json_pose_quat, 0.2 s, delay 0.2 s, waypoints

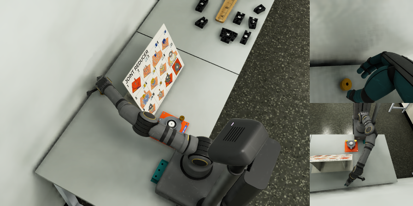R 673 -157 56, -1 0 -100, 65 -76 -1, 37, tips 12 14 104, 18 65 105, 3 64 106. Base. Camera 24 613 1598, 20 -46 -86, -88 -47 4
{"arm": {"position": [0.673, -0.157, 0.056], "rotation": [0.003, -0.937, -0.348, 0.003], "gripper": 0.037, "thumb": [0.012, 0.014, 0.104], "index": [0.018, 0.065, 0.105], "middle": [0.003, 0.064, 0.106]}, "base": [0.000, 0.000, 0.000]}

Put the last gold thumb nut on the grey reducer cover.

{"arm": {"position": [0.675, -0.159, 0.051], "rotation": [0.001, -0.939, -0.344, 0.001]}, "base": [0.001, 0.000, 0.000]}
